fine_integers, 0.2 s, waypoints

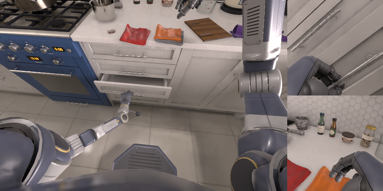R 621 -85 578, 18 49 -85, 98 -1 20, 30, tips 15 25 125, 24 70 126, 7 69 126, -10 41 66, -21 39 60. L 563 158 26, 71 0 -71, -71 0 -71, 0, tips 17 -47 122, 26 -53 124, 6 -48 122, -10 -43 56, -22 -42 51. Base. Head 6 57. Camera 104 7 757, 54 5 -84, 10 -100 0
62147,-8475,57802,-19543,-20454,-7347,2989,1495,2467,12455,2410,6962,12551,659,6950,12582,-976,4052,6624,-2098,3877,5975,56285,15788,2581,-17631,17559,-7299,0,1718,-4707,12163,2631,-5257,12415,553,-4774,12196,-1007,-4250,5608,-2183,-4188,5120,0,0,0,981,9994

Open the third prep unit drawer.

62089,-8473,57854,-19548,-20453,-7335,3010,1457,2431,12458,2407,6912,12549,656,6957,12579,-979,4058,6621,-2075,3868,5980,53737,15516,2274,-17759,17821,-7156,0,2103,-8009,10087,1895,-3550,11562,472,-3627,11456,-1061,-4204,5655,-2123,-4114,5148,18,20,-2,984,9994
